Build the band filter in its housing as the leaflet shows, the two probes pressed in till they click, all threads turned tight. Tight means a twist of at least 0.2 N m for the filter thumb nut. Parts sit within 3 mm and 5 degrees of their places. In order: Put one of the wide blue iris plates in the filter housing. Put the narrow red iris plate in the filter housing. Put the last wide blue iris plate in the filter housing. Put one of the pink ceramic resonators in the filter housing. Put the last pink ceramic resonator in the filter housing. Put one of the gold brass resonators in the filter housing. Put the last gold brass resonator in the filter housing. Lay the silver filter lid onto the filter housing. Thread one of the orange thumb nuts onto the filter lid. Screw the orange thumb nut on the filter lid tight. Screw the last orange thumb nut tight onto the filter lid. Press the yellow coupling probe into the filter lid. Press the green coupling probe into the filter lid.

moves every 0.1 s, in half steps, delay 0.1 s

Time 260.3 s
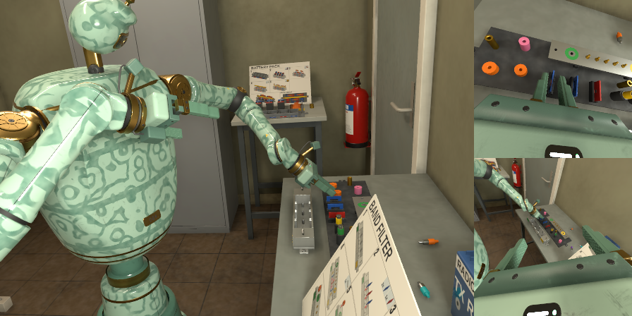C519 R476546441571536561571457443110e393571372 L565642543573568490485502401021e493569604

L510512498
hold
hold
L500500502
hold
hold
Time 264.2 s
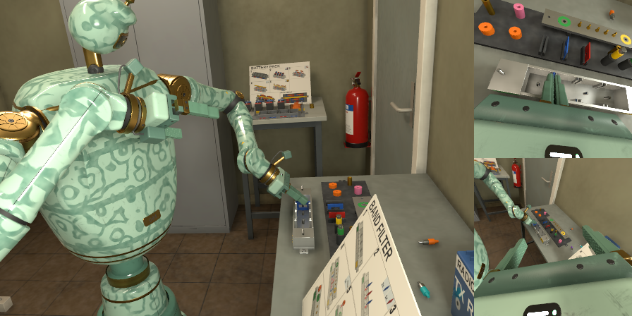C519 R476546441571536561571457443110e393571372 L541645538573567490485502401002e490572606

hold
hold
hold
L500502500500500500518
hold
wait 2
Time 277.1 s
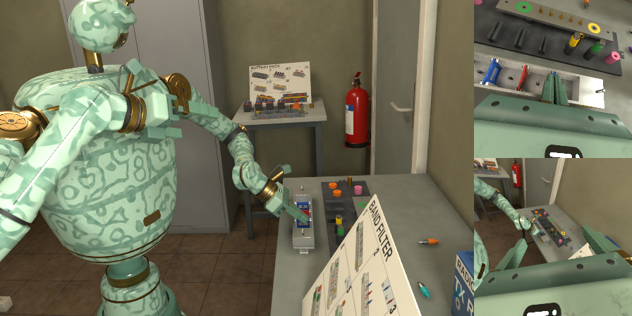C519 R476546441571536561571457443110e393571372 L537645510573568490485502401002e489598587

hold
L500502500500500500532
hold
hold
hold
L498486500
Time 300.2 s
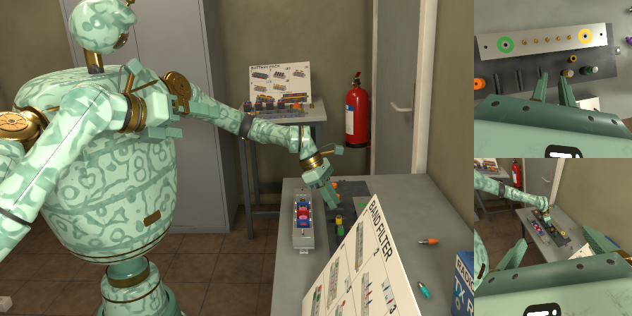C519 R476546441571536561571457443110e393571372 L559635507537591480449502414022e500589583

L533514427509522514500
L518528461506512506500
L507528486
hold
L500502502500500500500
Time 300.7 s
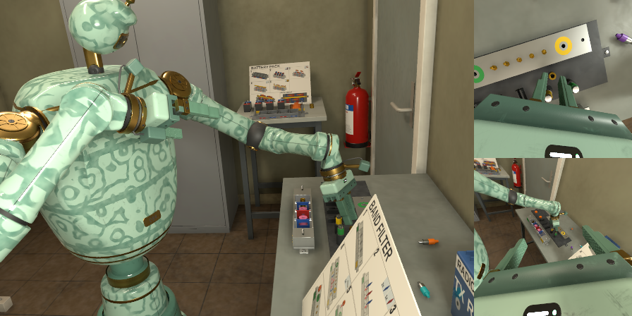C519 R476546441571536561571457443110e393571372 L565640493526595480437501423022e508592562

hold
hold
hold
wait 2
L502512498
L506524496498500500500
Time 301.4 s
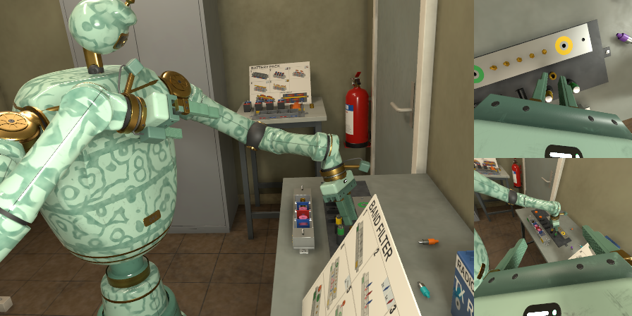C519 R476546441571536561571457443110e393571372 L565640493526595481437501423022e508592562

L506526496
L506522496
L502514496
hold
hold
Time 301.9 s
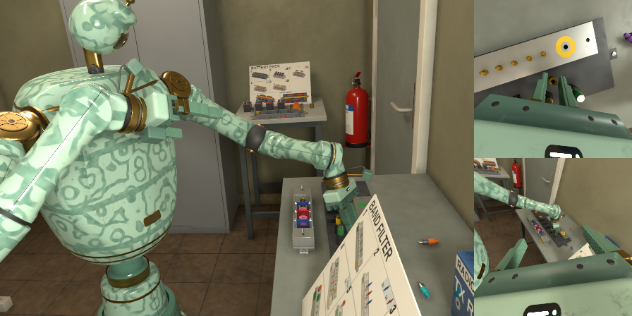C519 R476546441571536561571457443110e393571372 L566646492525595480437500423022e507594560

hold
hold
L500498502500500500488
hold
hold
hold
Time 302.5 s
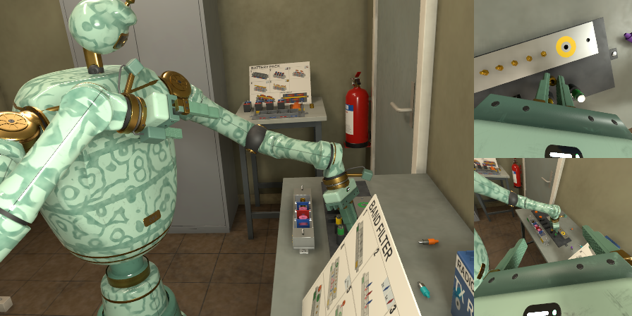C519 R476546441571536561571457443110e393571372 L566646492526595480437501423015e507594560

L498486500
L498462498
L494438500500496500500
L482420505500492500500e509480514
L461426512500482500500
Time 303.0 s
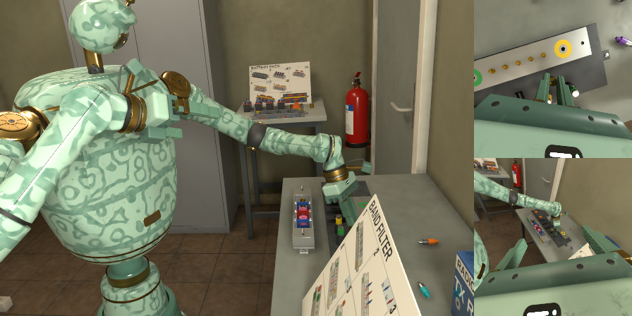C519 R476546441571536561571457443110e393571372 L565637492526594480438501421015e509590563

L437452519500472500500
L423472526502466502500
L421478528502464502500
L421480528500464502500
L421482526500464502500
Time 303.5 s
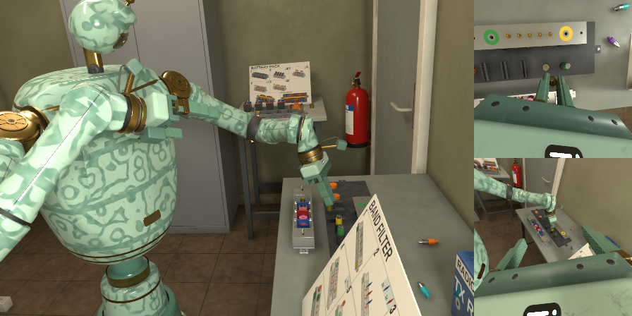C519 R476546441571536561571457444110e393571372 L550626498532594488460502409015e508588571

L431504525502466502500
L449546520502474502500e479522511
L471568511500486502500
L490560504
L496540502
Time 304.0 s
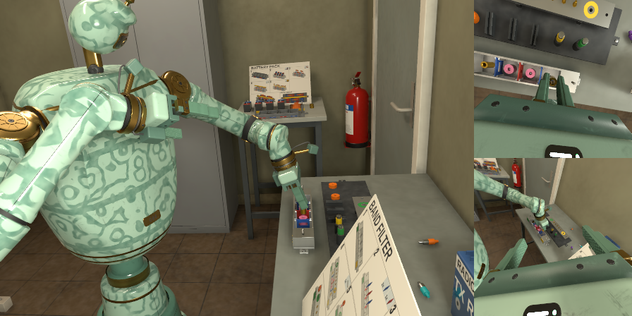C519 R476546441571536561571457443110e393571372 L535633503533594496484502401015e503591576

hold
hold
L500498500
hold
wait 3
L500514500
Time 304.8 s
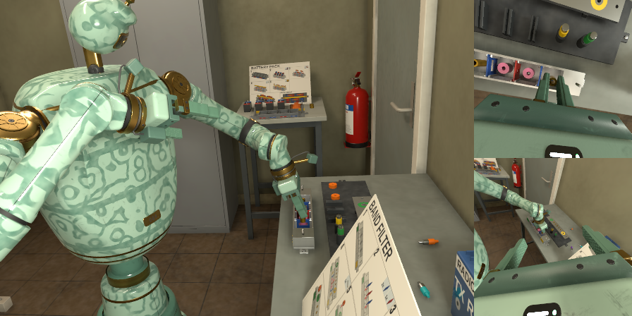C519 R476546441571536561571457443110e393571372 L535637504533594496484502401015e502592576

L500528500502498498500
L498530502
L498526500
L498528500
L500526502
